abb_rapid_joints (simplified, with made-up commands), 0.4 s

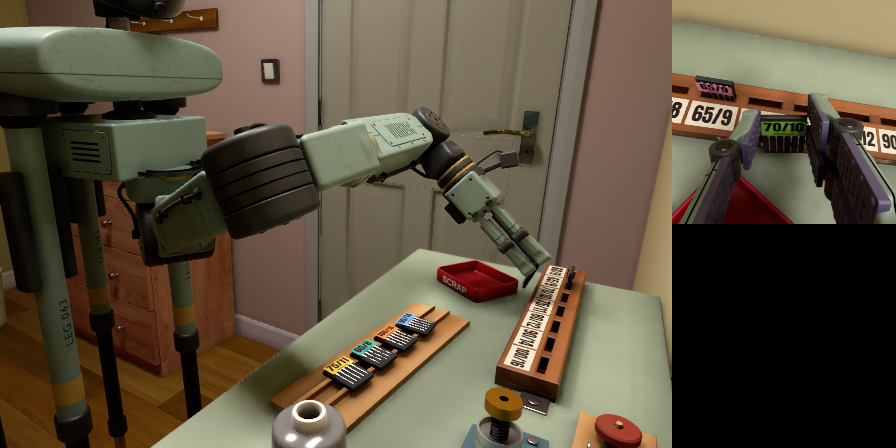R joints 40 111 -77 119 -114 92 82, 767 132 992, 74 -14 -66, -7 -99 13, 35. Torso joints 581. Base. Camera 734 -570 1226, -35 89 -29, 93 37 1
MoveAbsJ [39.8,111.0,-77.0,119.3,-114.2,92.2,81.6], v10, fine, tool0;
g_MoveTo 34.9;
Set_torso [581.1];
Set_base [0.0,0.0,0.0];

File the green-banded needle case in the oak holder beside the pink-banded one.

MoveAbsJ [36.4,110.4,-88.2,123.5,-139.6,91.9,101.0], v150, fine, tool0;
g_MoveTo 29.9;
Set_base [-0.1,-0.2,0.0];
